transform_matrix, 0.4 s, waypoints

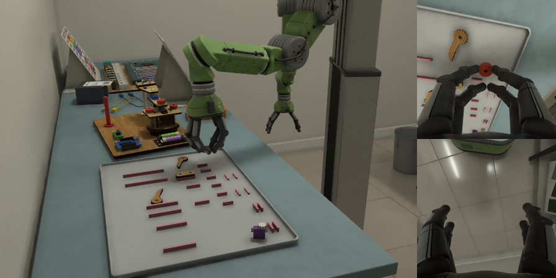R 71 -458 598, 0 0 -100, 99 13 0, 126, tips 18 -74 147, 18 74 147, -18 74 147, -18 -74 147. L 361 454 875, -5 9 -99, -89 -46 0, 19, tips 18 15 147, 18 -20 147, -18 -7 144, -18 9 143. Base. Camera 270 1523 1314, 8 -93 -36, -100 -7 -3
right matrix: -0.131 0.991 0.000 0.071 0.991 0.131 0.001 -0.458 0.001 0.001 -1.000 0.598; gripper: 0.126; thumb: 0.018 -0.074 0.147; index: 0.018 0.074 0.147; middle: -0.018 0.074 0.147; ring: -0.018 -0.074 0.147
left matrix: 0.458 -0.888 -0.050 0.361 -0.883 -0.461 0.090 0.454 -0.103 0.003 -0.995 0.875; gripper: 0.019; thumb: 0.018 0.015 0.147; index: 0.018 -0.020 0.147; middle: -0.018 -0.007 0.144; ring: -0.018 0.009 0.143
base: 0.000 0.000 0.000

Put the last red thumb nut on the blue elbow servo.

right matrix: -0.131 0.991 0.000 0.071 0.991 0.131 0.002 -0.458 0.002 0.000 -1.000 0.598
left matrix: 0.458 -0.887 -0.050 0.375 -0.883 -0.461 0.090 0.450 -0.103 0.003 -0.995 0.976; gripper: 0.004; thumb: 0.018 0.007 0.144; index: 0.018 -0.009 0.144; middle: -0.018 -0.007 0.143
